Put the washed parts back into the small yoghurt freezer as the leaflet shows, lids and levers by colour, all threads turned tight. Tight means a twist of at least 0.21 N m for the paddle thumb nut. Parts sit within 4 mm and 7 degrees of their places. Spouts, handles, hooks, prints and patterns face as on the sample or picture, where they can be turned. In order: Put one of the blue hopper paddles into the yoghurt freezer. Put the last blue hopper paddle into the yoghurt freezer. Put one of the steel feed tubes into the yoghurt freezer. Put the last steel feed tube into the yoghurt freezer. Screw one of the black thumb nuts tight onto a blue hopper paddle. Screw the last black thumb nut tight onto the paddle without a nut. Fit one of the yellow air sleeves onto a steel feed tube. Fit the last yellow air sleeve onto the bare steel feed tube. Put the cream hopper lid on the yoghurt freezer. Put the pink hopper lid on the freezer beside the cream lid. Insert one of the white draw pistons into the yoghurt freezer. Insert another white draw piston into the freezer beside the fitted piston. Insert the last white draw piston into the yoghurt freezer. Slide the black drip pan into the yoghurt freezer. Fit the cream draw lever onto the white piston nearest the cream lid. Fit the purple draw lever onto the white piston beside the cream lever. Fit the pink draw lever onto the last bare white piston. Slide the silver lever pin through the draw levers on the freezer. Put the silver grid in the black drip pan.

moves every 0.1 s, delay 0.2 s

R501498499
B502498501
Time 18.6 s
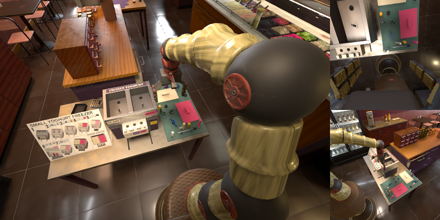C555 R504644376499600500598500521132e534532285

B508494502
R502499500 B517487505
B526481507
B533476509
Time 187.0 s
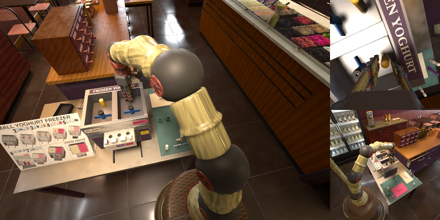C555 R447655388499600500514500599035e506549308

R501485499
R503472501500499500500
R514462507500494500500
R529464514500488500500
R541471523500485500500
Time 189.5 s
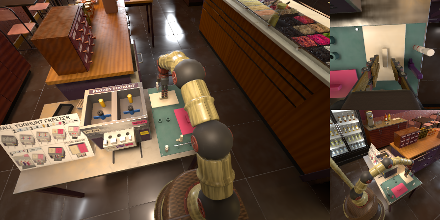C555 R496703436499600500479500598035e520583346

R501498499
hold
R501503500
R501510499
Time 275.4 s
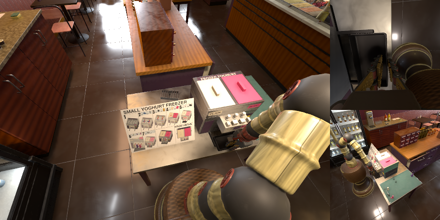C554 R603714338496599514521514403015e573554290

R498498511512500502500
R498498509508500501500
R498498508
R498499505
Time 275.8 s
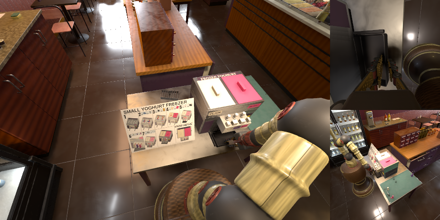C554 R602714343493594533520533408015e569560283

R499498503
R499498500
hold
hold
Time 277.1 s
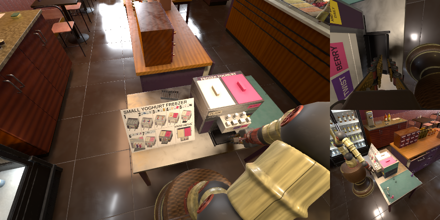C554 R602694341493593535520536409015e558546272

R499446500
R499446500
R499448501
R499452502
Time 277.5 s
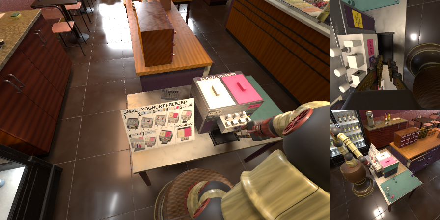C554 R602673341493593535520536409015e548538263

R500461502
R500471501
R500484500
hold
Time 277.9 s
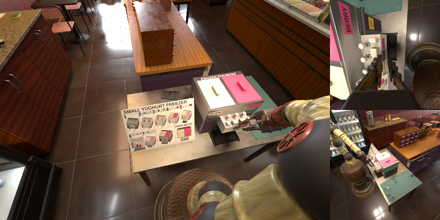C554 R602656342493593535520536409015e542535257

hold
hold
B500498500
B500492500
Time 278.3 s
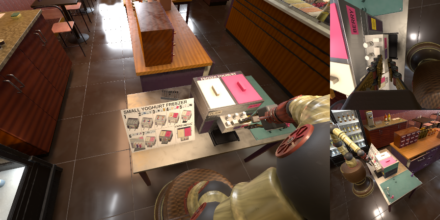C554 R602653342492593535520536409015e542535257

B501484500
B502474500
B503466500
B503457500
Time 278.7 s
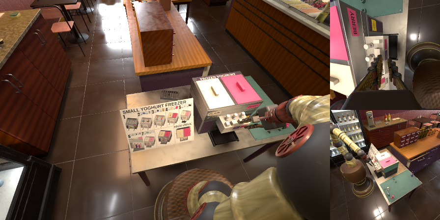C554 R602653342493593535520536409015e545535258

B503450500
B503443500
B504438499
B505434499
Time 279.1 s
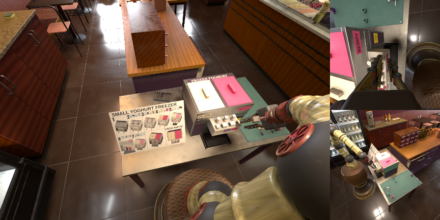C554 R602653342493593535520536409015e546535258

B505431500
B505428500
B504427500
B504428499
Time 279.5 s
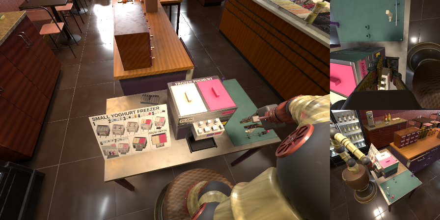C554 R602653342492593535520536409015e546535258

B504429500
B505432500
B505436500
B504441499
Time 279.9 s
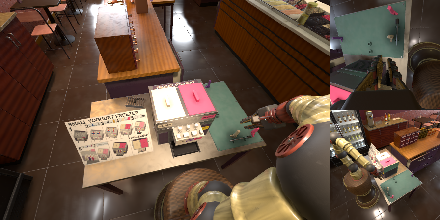C554 R602653342492593535520536409015e545535258

B503446500
B503453500
B503461500
B502470499
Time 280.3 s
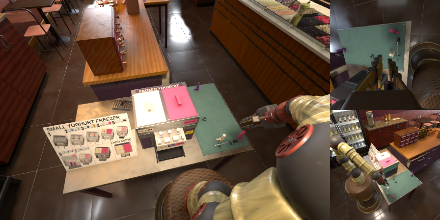C554 R601653342492593535520536409015e543535257

B501479500
B500488500
hold
hold
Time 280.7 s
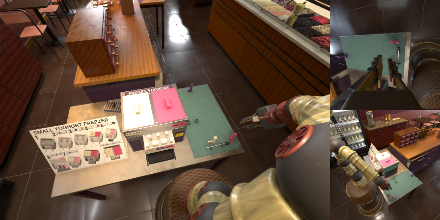C554 R601653342492593535520536409015e541535256

hold
hold
hold
hold
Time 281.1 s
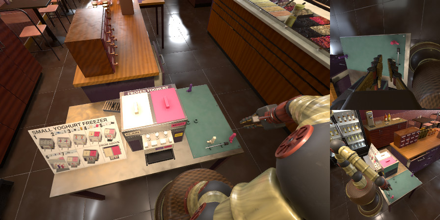C554 R602653342492593535520536409015e542535257

hold
hold
R496503499499496500515
R493507500498491499500
R489513501497487499500
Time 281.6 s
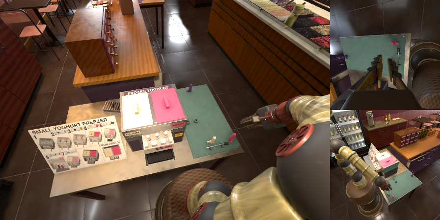C554 R602653342492593535520536409015e542535257

R487515501496484499500
R486517500496482498500
R486516500496481498500
R485517500496481498500
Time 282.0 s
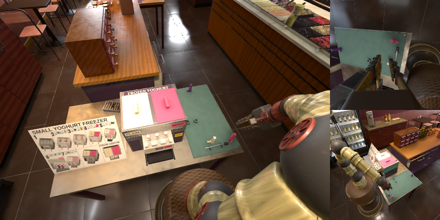C554 R597660343487595527541530414030e546536261

R485517500496482498500
R486517500497482497500
R486516500497482497500
R486516500497481497500
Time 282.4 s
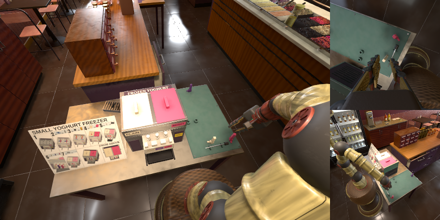C554 R591666343485597519560524424030e549537266

R487515500497481496500
R487515500498482496500
R487515500498482496500
R487514501498482496500
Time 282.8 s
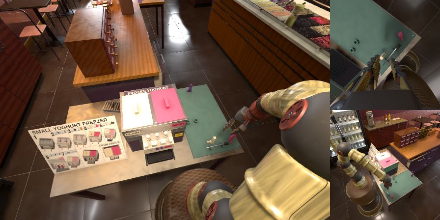C554 R585674344487599510581517444030e551538270

R487514501498481496500
R487514501499481496500
R488514500499482496500
R489514500499482495500
